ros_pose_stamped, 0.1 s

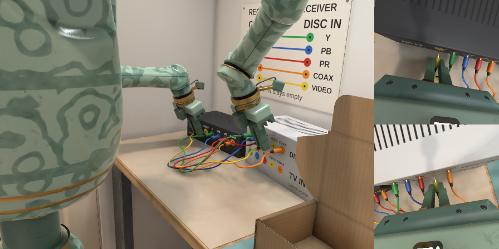R 539 -110 104, 39 -15 -91, -34 -94 1, 10. L 610 197 51, 41 -6 -91, -14 -99 0, 10. Base. Camera -150 -567 384, 65 70 -28, 73 -68 1
right_pose: {position: {x: 0.5393, y: -0.1102, z: 0.1038}, orientation: {x: 0.962, y: -0.168, z: 0.211, w: 0.040}}
right_gripper: {position: 0.0101}
left_pose: {position: {x: 0.6105, y: 0.1975, z: 0.0512}, orientation: {x: 0.975, y: -0.069, z: 0.212, w: 0.016}}
left_gripper: {position: 0.0103}
base: {forward: 0.0000, left: 0.0000, turn_left: 0.000}

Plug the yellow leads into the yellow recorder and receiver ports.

right_pose: {position: {x: 0.5484, y: -0.1140, z: 0.1034}, orientation: {x: 0.962, y: -0.168, z: 0.211, w: 0.039}}
right_gripper: {position: 0.0003}
left_pose: {position: {x: 0.6206, y: 0.1966, z: 0.0516}, orientation: {x: 0.973, y: -0.068, z: 0.219, w: 0.019}}
left_gripper: {position: 0.0000}
